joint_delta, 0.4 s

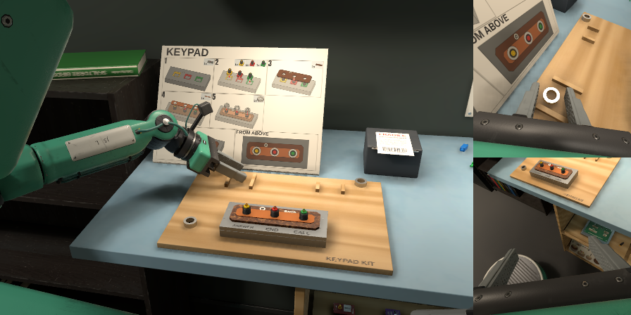R joints 0 61 40 143 -77 89 3, 374 -320 184, 49 54 -68, 72 -69 -4, 110. L joints 78 26 -80 60 -63 45 -49, 826 66 32, 35 -74 -58, -91 -42 0, 40. Torso joints 529. Camera 0 -205 523, 84 28 -46, 30 -95 -3

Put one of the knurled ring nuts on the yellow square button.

L495500502499501496495500
